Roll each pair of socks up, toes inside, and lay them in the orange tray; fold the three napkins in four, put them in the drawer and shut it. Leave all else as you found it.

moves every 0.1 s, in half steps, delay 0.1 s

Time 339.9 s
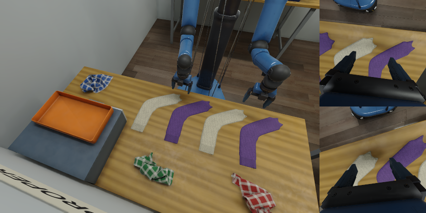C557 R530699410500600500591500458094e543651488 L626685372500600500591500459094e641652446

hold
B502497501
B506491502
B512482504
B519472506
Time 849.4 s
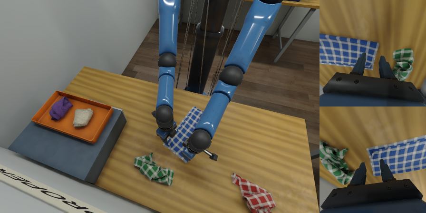C557 R506697327508599494566500575041e508641410 L530697307492599508434500425040e576630371

hold
R502508501e501510502 L500510500e502510501
R501524502e501526502 L500524500e500526500
R499540502e499540502 L500540500e500540500
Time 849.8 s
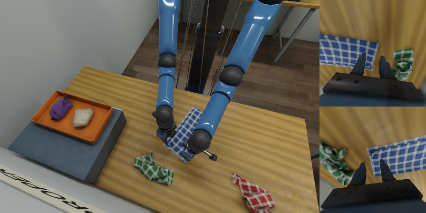C557 R506699327508599493566500575041e508642410 L530699307492599507434500425040e576630371

R498550499e500544500 L500550500e500544500
R501552498e500544500 L500552500e500544500
R500550500e499544502 L500548500e500544500
R500542500e499544502 L500542500e500544500
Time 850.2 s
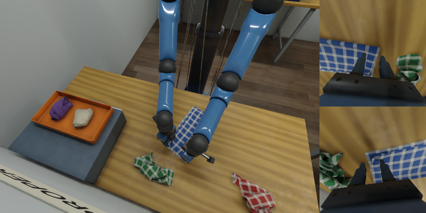C557 R506710327508600494566500575041e508651411 L530710307492599508434501425040e576639370

R499534502e499544502 L499534502e501546502
R500522500e500536500 L499522502e501540502
hold
hold
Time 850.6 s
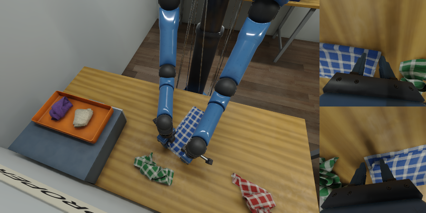C557 R506716327508599494566500575041e508660411 L530716307492599508434501425040e576649371

hold
R501500502 L502500501
hold
R500504500 L500504500
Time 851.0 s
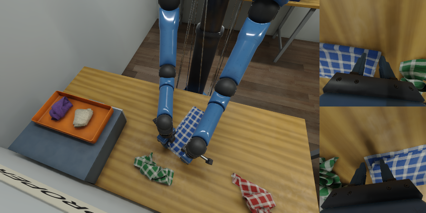C557 R506716327508599494566500575041e508661411 L530716307492599507434500425040e576649371

R500512500 L500512500
R500516500 L500518500
R500516500 L500520500
R500510500 L500518500
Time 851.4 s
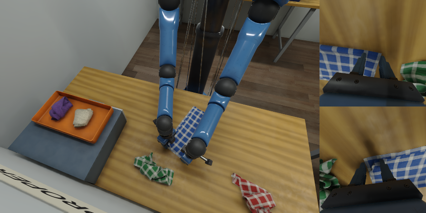C557 R506719327508600494566500575041e508661411 L530719307492599508434501425040e576648370

R500504500500500500497
R500506500500500500494 L501508502500500500494
R502506501 L503506505
R503506503 L505506506
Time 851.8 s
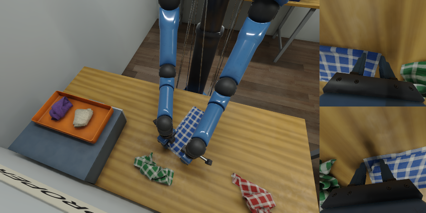C557 R506719327508599493566500575041e508660410 L530719307492599507434500425040e575648370

R503506505 L505508506
R505506506 L505508506502500501494
R505508506 L505506506
R505508506 L505506506502500501494
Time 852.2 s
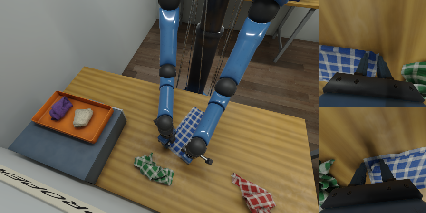C557 R507719328508599493566500575037e508661411 L530719308492599507434500425028e576649371

R503508503500500500494 L505508506
R503508505 L505508506501500498495
R503508505500500500494 L505508506
R505508506 L505510506502500501495
